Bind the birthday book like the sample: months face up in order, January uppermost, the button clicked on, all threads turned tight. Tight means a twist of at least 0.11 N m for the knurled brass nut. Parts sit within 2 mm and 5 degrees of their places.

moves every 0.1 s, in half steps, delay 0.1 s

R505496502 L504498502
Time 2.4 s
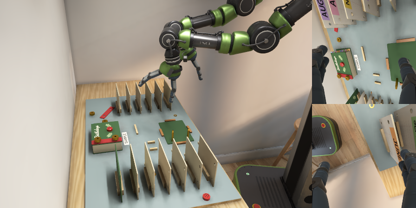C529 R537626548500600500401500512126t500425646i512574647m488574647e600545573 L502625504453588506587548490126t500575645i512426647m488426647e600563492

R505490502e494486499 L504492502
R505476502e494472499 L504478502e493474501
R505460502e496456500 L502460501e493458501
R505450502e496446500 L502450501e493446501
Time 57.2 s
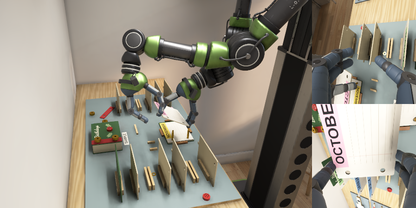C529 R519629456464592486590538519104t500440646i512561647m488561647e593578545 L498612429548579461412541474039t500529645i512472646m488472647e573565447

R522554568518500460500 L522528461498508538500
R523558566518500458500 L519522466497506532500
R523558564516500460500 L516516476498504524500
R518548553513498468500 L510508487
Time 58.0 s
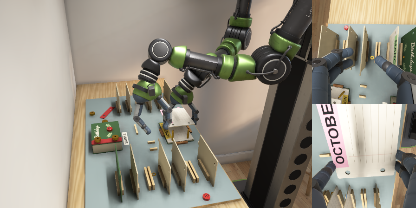C529 R525644474499600500597501523104t500440646i512561647m488561647e594578547 L501617422527587459404519478040t500529645i512472646m488472647e589572444

hold
hold
R502506500504500501500 Lt500504500i500495500m500495500
R502512500508500501500 Lt500513500i500487500m500487500
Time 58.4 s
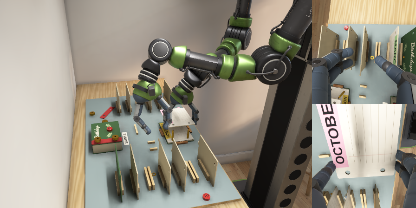C529 R526645474499600500597501523104t500440646i512561647m488561647e593578547 L501617422527587459404519478041t500530645i512472646m488472647e589572444

R502520500 Lt500521500i500479500m500479500
R502524500 Lt500526500i500474500m500474500
R502526500 Lt500526500i500476500m500475500
R502524500 Lt500521500i500478500m500480500
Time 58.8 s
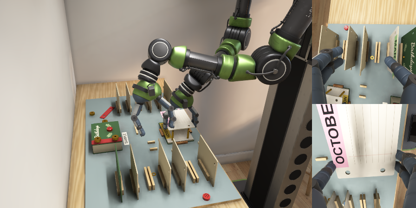C529 R526649474499600503597500523104t500440646i512561647m488561647e592578545 L501617422527587459404519478094t500556646i512446647m488445647e589572444

R502524500 Lm500487500
R502526500 Lm500493499
R502528500
R502530502
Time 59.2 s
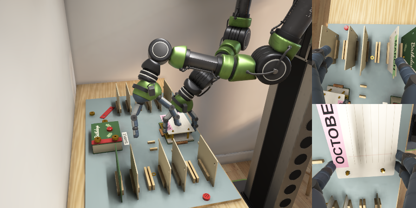C529 R526654474499600503597500523104t500440646i512561647m488561647e592577544 L501617422527587459404519478120t500569646i512432647m488433647e589572444

R502528500
R502528502
R502522500
R502516500t500512502i500489502m500491502
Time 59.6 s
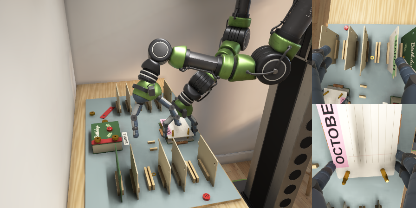C529 R526659474499600503597500523104t500440646i512561647m488561647e591577543 L501617422527587459404519478120t500569646i512432647m488432646e589572444

R500510500t500504501i500496501m500497501
Rt500499500i500501500m500501500
Rt500498500i500502500m500502500
Rt500497500i500503500m500503500
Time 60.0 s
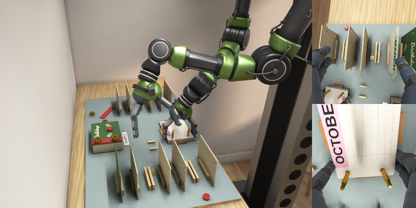C529 R525660474499600503597500523108t500438645i512563647m488563647e591577543 L501617422527587459404519478120t500569646i512432647m488432646e589572444

Rt500496500i500504500m500504500
R502496500t500494500i500505500m500505500
R502474500i500503500m500503500
R504446501t500505500i500495500m500496500 L504498503
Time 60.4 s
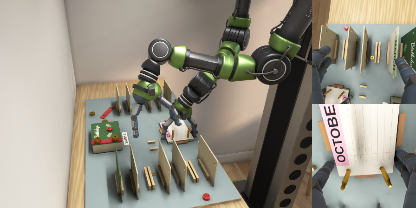C529 R525659474499600503597500523119t500432645i512568647m488568647e591577543 L501617422527587459404519478120t500569646i512432647m488432646e589572444

R502414502t500512500i500488500m500488500 L505500509502500502500
R500398512502500500500t500512500i500488500 L510502516503500505500
R490404539508500501500t500511500i500488500m500489500 L513504524505500507500
R479422570514500502500t500512500i500488500m500489500 L518506529507500507500
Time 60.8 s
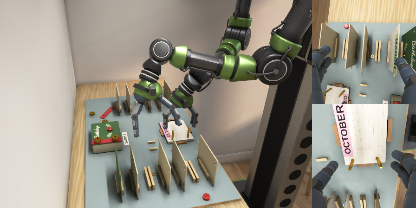C529 R525643476498600505597501523095t500444646i512555647m488556647e593578547 L502618424526588460404518478120t500569646i512432647m488432646e591573444

R472442593519500505500t500512500i500488500m500489500 L521508537507500509500
R468454604521500505500t500512500i500488500m500489500 L522510544509500509500
R467462610521500505500t500512500i500488500m500489500 L525512550510500512500
R467466612521500505500t500512500i500488500m500488500 L528512555512500514500
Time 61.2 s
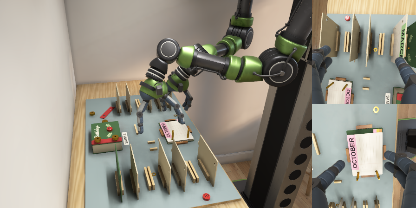C529 R520634493496599516597500523067t500459646i512541647m488543647e598578552 L506620432520591465403513479120t500569646i512432647m488432646e597575445

R467470612523500506500t500512500i500488500m500488500 L533516562514500516500
R467474612523500507500t500505500i500489500m500488500 L535516566515498518500
R467480612523502507500t500505500i500495500m500495500 L538518572517498521500
R467486614525502508500t500504500i500496500m500495500 L541520579519500521500
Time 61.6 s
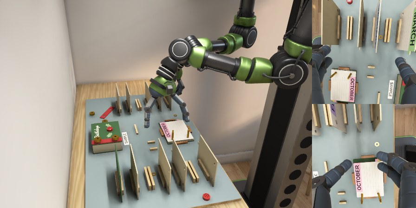C529 R514630514493595529597500523044t500468646i512529647m488530647e603577555 L511623443511596473402505479120t500569646i512432647m488432646e607577445

R465492614525500506500t500504499m500498499 L544524585519500523500
R465498614525500506500t500508498i500494499m500494499 L547526592521500523500
R467500612525500508500t500501500i500499500m500498500 L550528598522500526500
R470502609525500508500 L550526600522500526500
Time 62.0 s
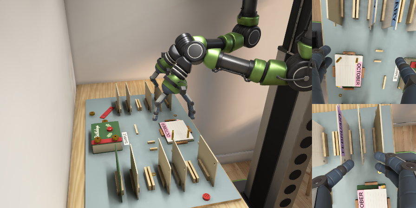C529 R508629535490590543597500522034t500475645i512525646m488526646e606577556 L519628460497599485402494479120t500569646i512432647m488432646e620578442

R474500595523500507500 L544522585521500523500
R476500579519500505500 L533516564516500516500
R483500558514500504500 L521510535511500510500
R488500541510500503500
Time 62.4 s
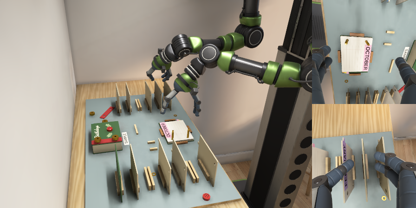C529 R503629550488584553597500522037t500472646i512527647m488527647e608577554 L525631472486599496404485478120t500569646i512432647m488432646e627577439

R494500523
L502500500
hold
hold
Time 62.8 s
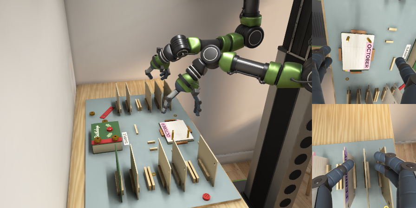C529 R502629553487582555597500522038t500472646i512527647m488527647e608577554 L526631473485599497404485478120t500569646i512432647m488432646e627577438

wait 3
R502498498
hold
R502498498
hold
hold
R502514500t500505500i500495500m500495500
R500532500
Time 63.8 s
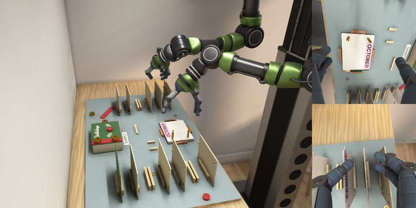C529 R502629553487582555597500522037t500472646i512527647m488527647e608577554 L526631473485599497404485478120t500569646i512432647m488432646e627577438

R502548502t500505500i500495500m500495500
R502554502t500505500i500495500m500495500
R504546503t500505500i500495500m500495500
R504534501t500505500i500495500m500495500
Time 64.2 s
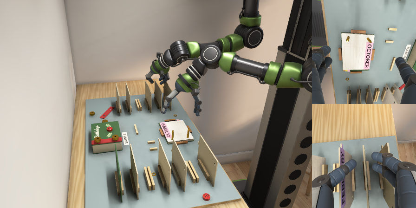C529 R502637553487582555598500522025t500479646i512521647m488521647e607577554 L526631473485599497404485478120t500569646i512432647m488432646e627577438

R502518500t500505500i500495500m500495500
Rt500505500i500495500m500495500
Rt500505500i500495500m500495500
Rt500505500i500495500m500495500 L502498502500500502500
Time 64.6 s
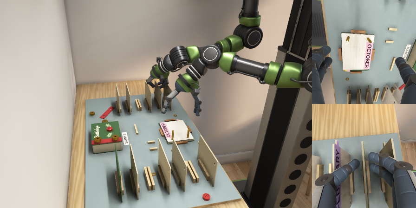C529 R502641553487582555597500522013t500485646i512515647m488515647e607577554 L526631473485599497404485478120t500569646i512432647m488432646e627577438

Rt500505500i500495500m500495500 L492490511499500510500
Rt500505500i500495500m500494500 L485480522499502518500
Rt500505500i500495500m500494500 L473468534500504530500
Rt500505500i500495500m500494500 L465460543498504538500
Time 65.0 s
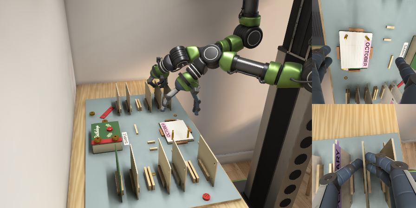C529 R502641553487582555597500522002t500491646i512510647m488510647e607577554 L523629475479598496405478478120t500569646i512432647m488432646e627577438

Rt500503499i500497499m500497499 L460456549499504544500
Rt500510495i500492496m500492496 L460454551499504544500
R502492500t500517490i500487493m500487493 L460454551499506544500
R502482500t500518489i500486493m500486492 L460456549499506544500
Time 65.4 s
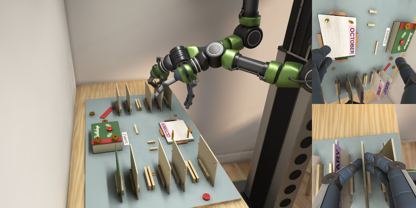C529 R502641553487582555597500522000t500492646i512508647m488508647e607577554 L516621484454589497413455480120t500569646i512432647m488432646e626577438

R502466500t500518490i500485493m500485493 L468464542499504536500
R502452498 L477474531500504528500
R503432492 L487484516
R506416485
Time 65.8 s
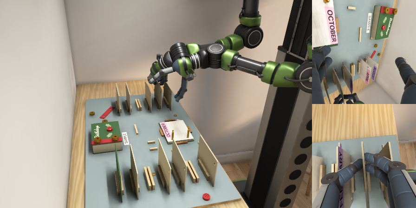C529 R502635553487583555597500522000t500493645i512507646m488508646e608577554 L510615491437577498424437483120t500569646i512432647m488432646e624578439

R510402471
R514396460
R514394449500500498500
R512400445503500496500
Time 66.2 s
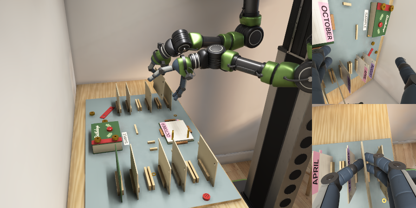C529 R504618548487583555597500523000t500493645i512507646m488508647e607577555 L509615491436577498425436483120t500569646i512432647m488432646e624578439

R503424442506502485500 L502498500
R495456439510506473500
R485486439511508465500
R482502443512508461500
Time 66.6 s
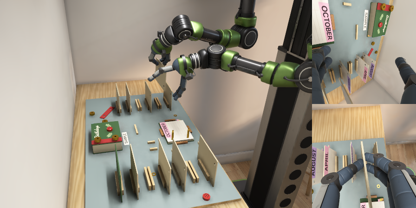C529 R504606538496581558597490521000t500493645i512507646m488508647e594578549 L509615491436577498425436483120t500569646i512432647m488432646e624578439

R480510446512508461500
R482512447512508461500
R482514447512508461500
R482514447514506460500
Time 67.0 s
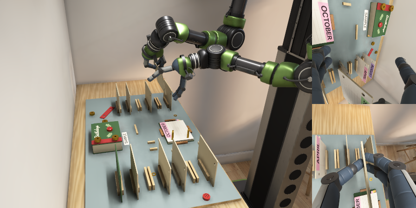C529 R500608528518575564593465514000t500493645i512507646m488508647e577575538 L509615491436577498425436483120t500569646i512432647m488432646e624578439

R481514449514506462500
R481514449512506461500
R481514449512508461500
R481514449512508461500
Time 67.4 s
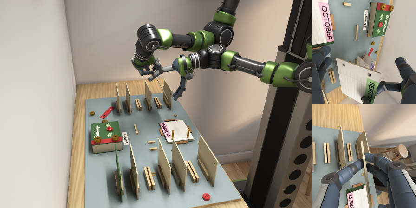C529 R497610519538563568582443507000t500493645i512507646m488507647e561568528 L509615491436577498425436483120t500569646i512432647m488432646e624578439

R482514447512508461500
R483514451512508463500
R486512459509506469500
R492508473507504479500t500517491m500484492
